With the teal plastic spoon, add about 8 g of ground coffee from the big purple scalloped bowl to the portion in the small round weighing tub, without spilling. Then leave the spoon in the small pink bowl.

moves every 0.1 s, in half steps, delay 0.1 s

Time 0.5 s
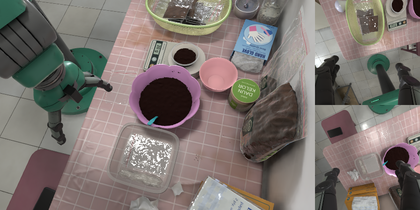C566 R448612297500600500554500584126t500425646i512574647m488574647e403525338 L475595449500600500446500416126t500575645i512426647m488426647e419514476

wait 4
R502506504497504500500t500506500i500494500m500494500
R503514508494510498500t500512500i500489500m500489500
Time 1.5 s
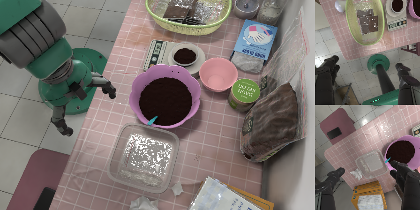C566 R450618300502599489568506573101t500440646i512558647m488558647e404524345 L475595449500600500446500416126t500575645i512426647m488426647e419514476

R510536519481530494500t500505500i500488500m500488500
R508536521481528494500t500506500i500489499m500489499
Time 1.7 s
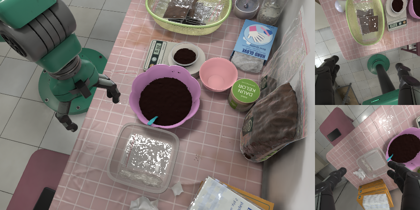C566 R451623302502598482576510564091t500443646i512551647m488551647e406525349 L475595449500600500446500416126t500575645i512426647m488426647e419514476

R512534519481528494500t500507500i500496500m500496500
R511540521481530494500t500508500i500496499m500496499
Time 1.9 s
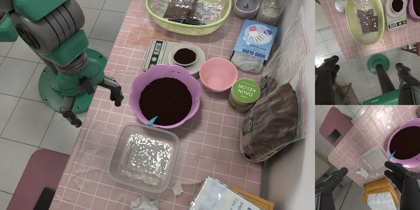C566 R452626304502597475583512555082t500447646i512545646m488545646e408526355 L475595449500600500446500416126t500575645i512426647m488426647e419514475

R511538521483532493500t500509499
R510538519483532493500t500501500i500495500m500495500
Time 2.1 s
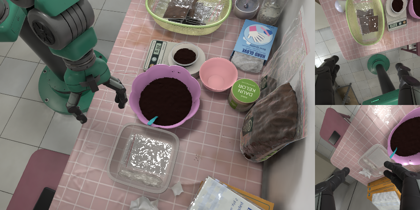C566 R454630306501595468589514544075t500452646i512544646m488544646e412529361 L475595449500600500446500416126t500575645i512426647m488426647e419514475

R510540519481530494500t500511499i500487498m500487498
R511538518481528494500t500501500i500500499m500500499
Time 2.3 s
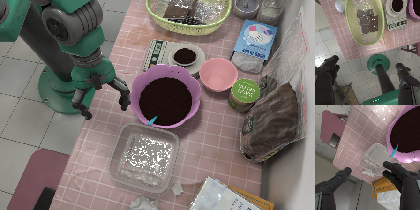C566 R454635308499592462593514533069t500454646i512540646m488540646e416532367 L475595449500600500446500416126t500575645i512426647m488426647e419514475

R512536519481530494500t500506500i500497499m500497499
R511538521483530495500t500498499i500506500m500506500
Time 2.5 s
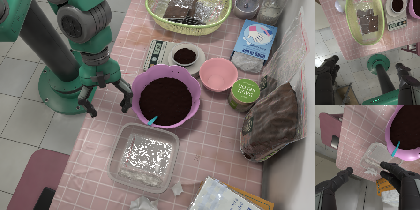C566 R456638309496590456597514521065t500457645i512539645m488539645e421537373 L475595449500600500446500416126t500575645i512426647m488426647e419514475

R511536518483528495500
R509532516484526494500
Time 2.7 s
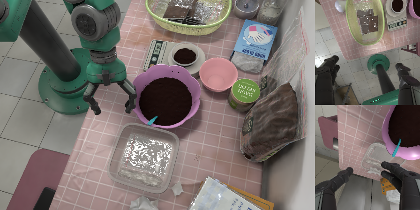C566 R457642311493587451599514510067t500457645i512541645m488541645e425543379 L475595449500600500446500416126t500575645i512426647m488426647e419514475

R508524512488520495500
R506516508491514498500
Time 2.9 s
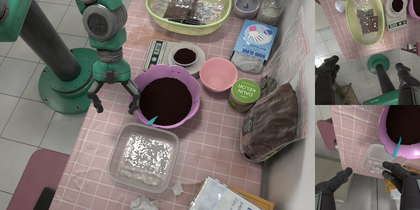C566 R458645313490584447599512501069t500456644i512542645m488542645e427547383 L475595449500600500446500416126t500575645i512426647m488426647e419514476

R502510504
hold
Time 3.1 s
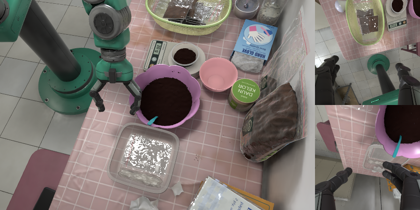C566 R458646313489583446599512498070t500456644i512542645m488542645e428549384 L475595449500600500446500416126t500575645i512426647m488426647e419514476

hold
hold
R509504502499504499500t500505494i500495493m500495493
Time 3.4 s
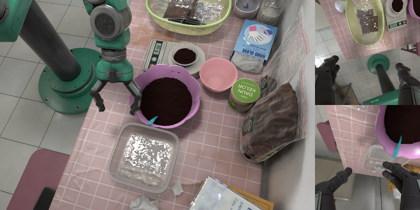C566 R458646313489583446599512498070t500456644i512542645m488542645e428549384 L475595449500600500446500416126t500575645i512426647m488426647e419514476

R516510506496506499500t500509489i500489486m500489486
R528518511494510498500t500511486i500489487m500489487
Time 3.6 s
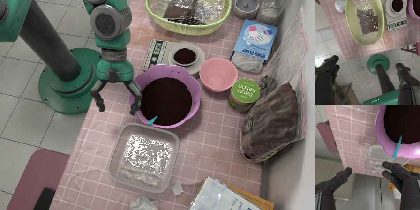C566 R459647313489583445599511496063t500459642i512539642m488539642e429551384 L475595449500600500446500416126t500575645i512426647m488426647e419514476

R536524516493514499500t500509490i500490492m500490492
R542528519491516498500t500506495i500490497m500490497
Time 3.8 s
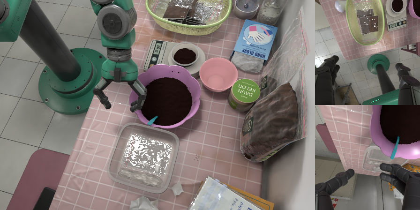C566 R462649315487582444599510492048t500466633i512531632m488531632e432555384 L475595449500600500446500416126t500575645i512426647m488426647e419514476

R545530519490518496500i500493499m500493499
R546532520490518496500t500503500i500495500m500495500
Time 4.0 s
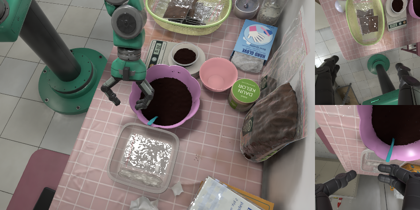C566 R467652317484580442598509485038t500470630i512526631m488526631e435561384 L475595449500600500446500416126t500575645i512426647m488426647e419514476

R546530520490518496500t500505500i500495500m500495500
R545532519490516496500t500507500
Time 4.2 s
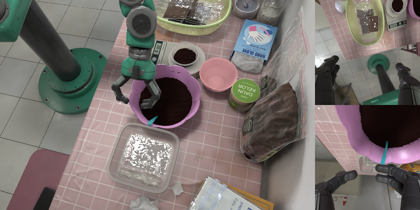C566 R472655319480578440597508478035t500471630i512523631m488523631e438568381 L475595449500600500446500416126t500575645i512426647m488426647e419514476

R542528516490516496500t500505500
R536528511491516498500t500504500i500498500m500498500
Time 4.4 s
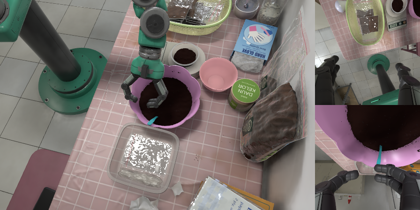C566 R476659321477576439596506472028t500476630i512520631m488520631e441574379 L475595449500600500446500416126t500575645i512426647m488426647e419514476

R530528503493514496500t500503500
R522526490494512498500t500500499i500498499m500498499
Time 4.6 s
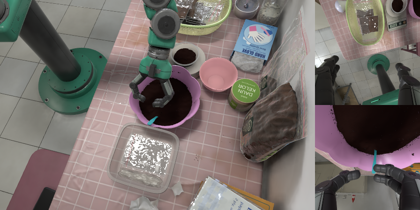C566 R480661322475574438594504466025t500478630i512519631m488519631e444581377 L475595449500600500446500416126t500575645i512426647m488426647e419514476

R510524480493510499500t500504497i500495498m500495498
R509524478494508498500t500501500i500501500m500501500
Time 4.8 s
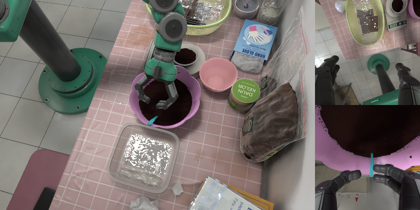C566 R482664320472573438592502461023t500478629i512518630m488518630e446586374 L475595449500600500446500416126t500575645i512426647m488426647e419514476

R506518478496506499500i500501501m500501501
R503516481497504500500
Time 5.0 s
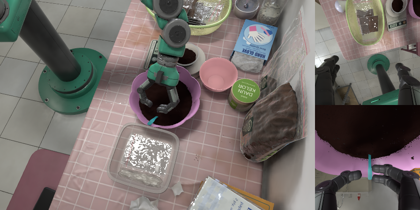C566 R483666318471572437591501459020t500480629i512517630m488517630e448589372 L475595449500600500446500416126t500575645i512426647m488426647e419514476

R502512489497502500500
R502504494499502499500
